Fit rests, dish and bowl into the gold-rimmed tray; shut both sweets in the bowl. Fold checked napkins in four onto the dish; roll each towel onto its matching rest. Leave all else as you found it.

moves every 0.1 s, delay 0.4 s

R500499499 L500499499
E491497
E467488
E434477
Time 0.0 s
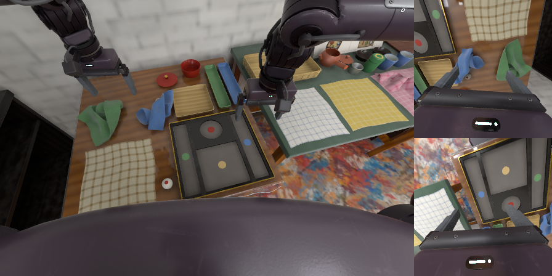C560 R540603323500600500400500495110e604519290 L431596342500600500400500495110e397513277 E497560

E401465
E378457
R501500499 E369454
E374456
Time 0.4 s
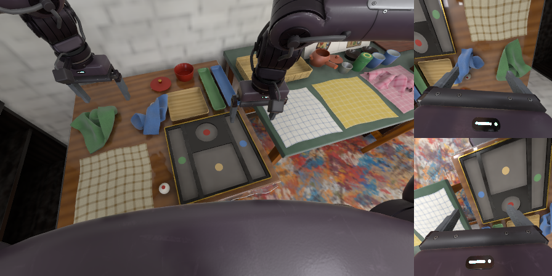C559 R533603326500600500401500488110e599519297 L422597336500600500401500488110e394513268 E493559

E394463
E427475
hold
hold
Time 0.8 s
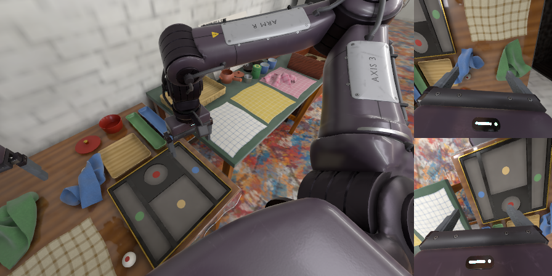C548 R483607326500600500420500440110e555523334 L382600281500600500420500440110e390516208 E464548

hold
hold
hold
hold
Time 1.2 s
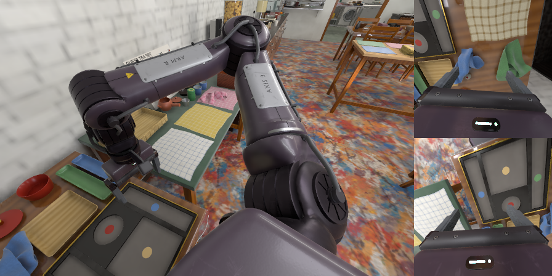C542 R453609314500600500443500418110e519525344 L372602240500600500443500418110e403519173 E445542

hold
E505499
E520498
E543497
E570496
E597495
E621494
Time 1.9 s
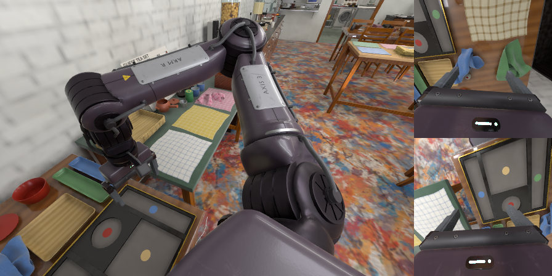C542 R454609315500600500442500418110e520525344 L372602240500600500442500418110e402519173 E446542

E641492
E656491
E667490
E673490
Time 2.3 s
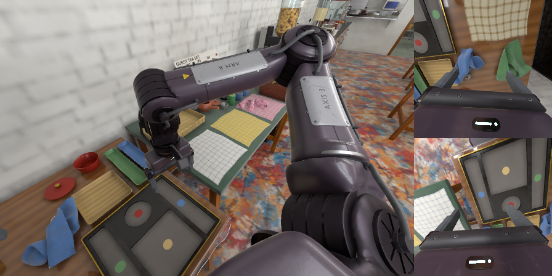C541 R483609325500600500420500441110e555526333 L382603280500600500420500441110e390519207 E464541

E673491
E667491
E655491
E639492
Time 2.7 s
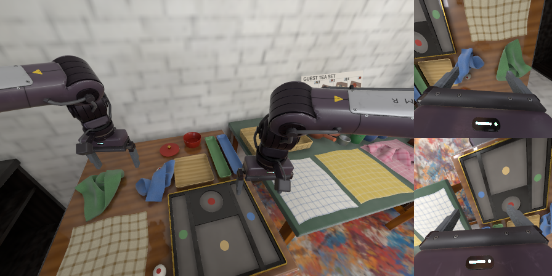C539 R548610315500600500400500505110e609526275 L441604344500600500400500505110e401520282 E503539

E619493
E595495
E567496
E539498
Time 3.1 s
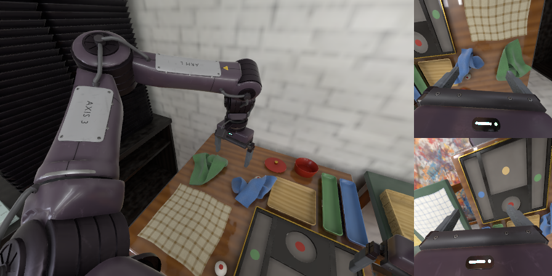C536 R594611262500600500428500570110e613527192 L533604355500600500428500570110e463521335 E545536

hold
hold
hold
hold
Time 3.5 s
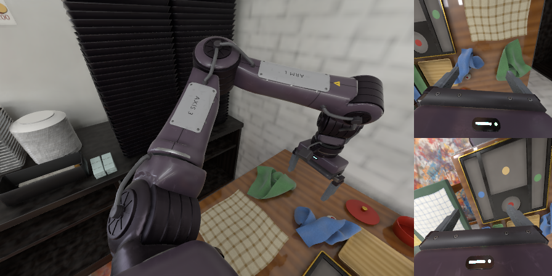C535 R600611223500600500462500592110e590528151 L581605332500600500462500592110e508521342 E568535

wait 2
E498501
E484506
E458515
E425526
E394538
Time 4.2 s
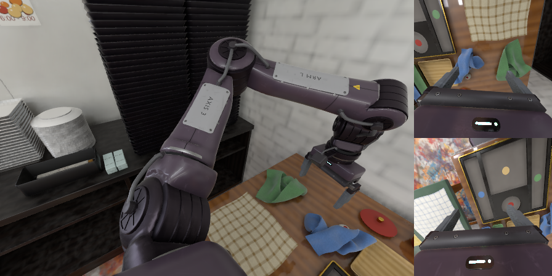C535 R600612219500600500465500594110e587528148 L585605329500600500465500594110e512521342 E570535

E370546
E356552
E353553
E361550
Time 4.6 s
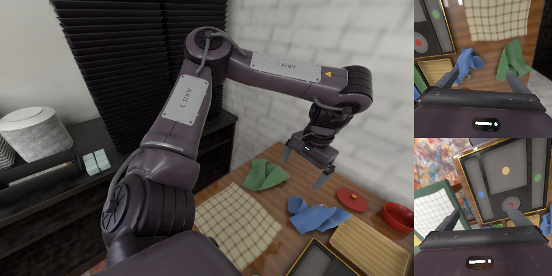C538 R600610234500600500452500588110e598527162 L569604340500600500452500588110e495520342 E562538

E381542
E410532
E445519
hold
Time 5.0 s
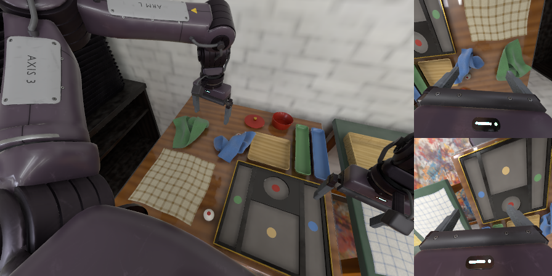C550 R580606290500600500411500546110e619522229 L495599361500600500411500546110e433516321 E527550

hold
hold
hold
hold
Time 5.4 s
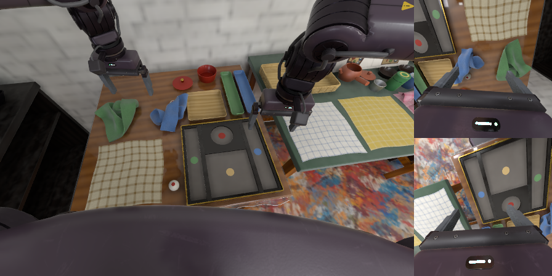C559 R547603320500600500400500503110e608519281 L439597347500600500400500503110e400513285 E502559

hold
R499500502501496500460e495494501
R497501505501491500460e491488501
R496501508501486499460e486483501
R496502510502483499500e486485502
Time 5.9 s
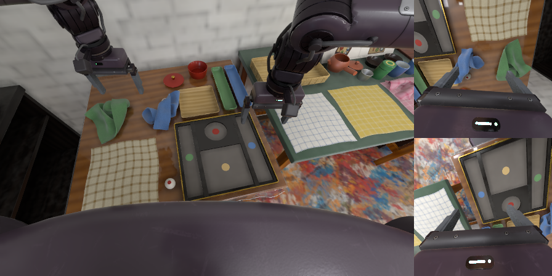C560 R544603321500600500400500500110e606519285 L435596345500600500400500500110e399513281 E500560

R495502510502482499460
R495502510502482499460
R496502510502482499460
R496502511502482498460
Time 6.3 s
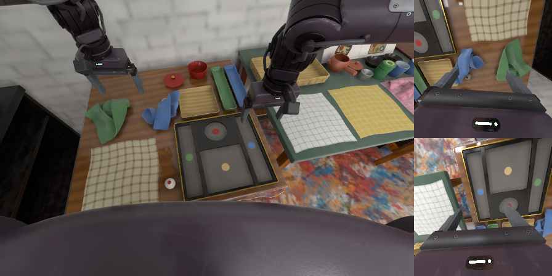C560 R542604325501600501401501483091e603514285 L435596345500600500400500500110e399513281 E500560

R495502511502482498460
R495502510502482498460
R495502510502482498473
R495502510502482498500
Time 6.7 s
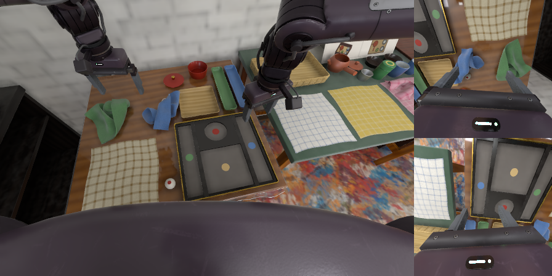C560 R540605329502600504410503457063e599512287 L435597345500600500400500500110e399513281 E500560

R496502511502482498500
R496502511502482498500
R495502510502482498500
R495502510501482497500
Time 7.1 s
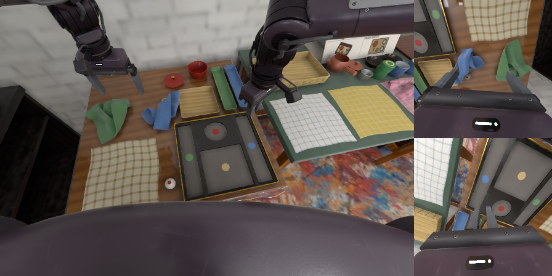C560 R538606335504600508425508434014e594511290 L435597345500600500400500500110e399513281 E500560

R495502511501483497500
R495502510501483497500
R496502510502482497500
R496501511502482497500e487497503
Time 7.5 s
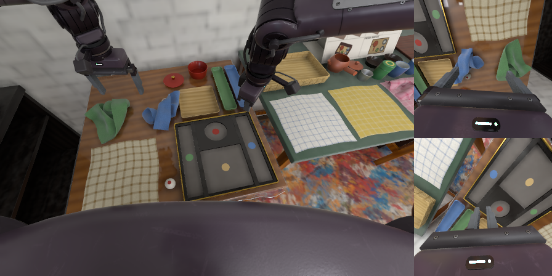C560 R535607340504599511447512416014e591511292 L435596345500600500400500500110e399513281 E500560

R496501511501482497500
R495502510501482497500e490504507
R495502510501482496500e493508509
R496502511501482496500
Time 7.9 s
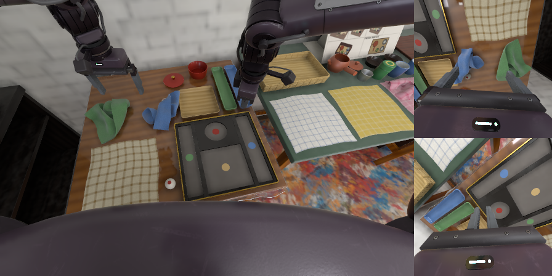C560 R533608345506599514472515405014e586510294 L436596345500600500400500500110e399513281 E500560

R496502511501482496500
R496502510501483496500
R495502510501483496500
R496502511501482496500e491505506
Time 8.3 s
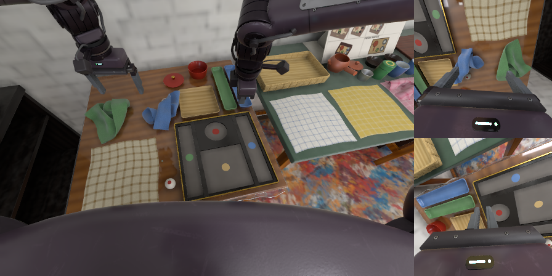C560 R531609350507598517500517401014e582511296 L436596345500600500400500500110e399513281 E500560

R496502510501482496500e494511508
R496502510501483496500e493510508
R496502511501483495500
R495502511501482495500
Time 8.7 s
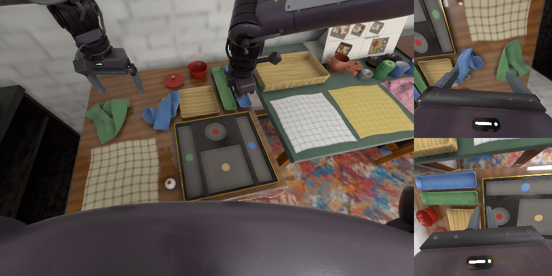C560 R529611355508598520528517405014e577511298 L436596345500600500400500500110e399513281 E500560

R495502510501482495500e491508506
R495502510501483495500e492510507
R496503511500483495500
R495504512500482495500
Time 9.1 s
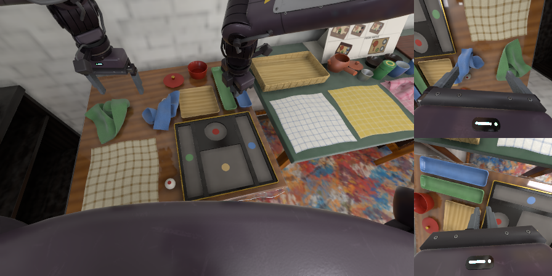C560 R527612360509597523553515417014e574514300 L436596345500600500400500500110e399513281 E500560

R495505513501483494500e488510506
R495506514502483494500e489512507
R494507515501483494500e486512507
R494508516501483493500e486515508
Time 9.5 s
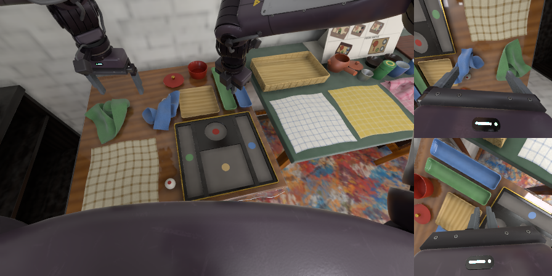C560 R524613365510596526575510434014e570516302 L436596345500600500400500500110e399513281 E500560

R494511516501483493500e484516508
R493511517502483493500e481514506
R493512519502484493500e480517506
R492513520502484492500e480523507
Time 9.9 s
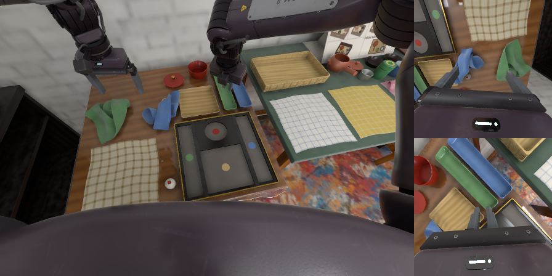C560 R521616372512595530590502456014e564519304 L436596345500600500400500500110e399513281 E500560

R492514520502484492500e479525507
R492515520502484492500e480528506
R492515520502484491500e479530504
R493515519501484492500e479531503
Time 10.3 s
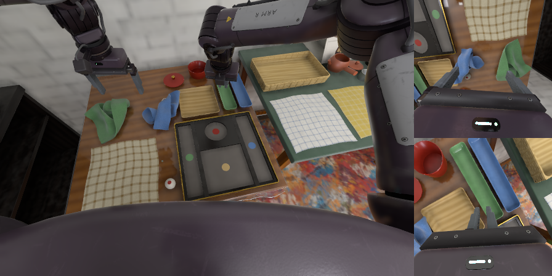C560 R518622381515592535598492480014e557526307 L436596345500600500400500500110e399513281 E500560

R494511516501488493500e481527500
R497507510501492495500
R499503504501496498500
hold
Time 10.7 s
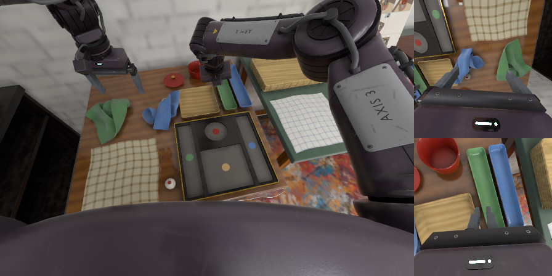C560 R514629390517590541598479505014e549537309 L436596345500600500400500500110e399513281 E500560

hold
hold
hold
hold
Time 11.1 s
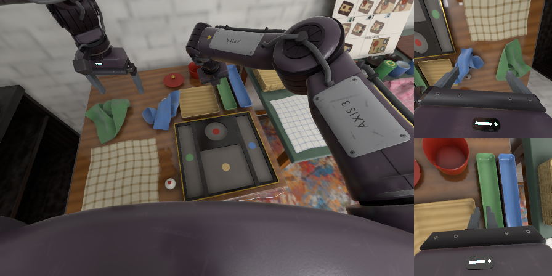C560 R512632394518588543595473514014e543544309 L436596345500600500400500500110e399513281 E500560

R501499498
R502498497
hold
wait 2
R501500499
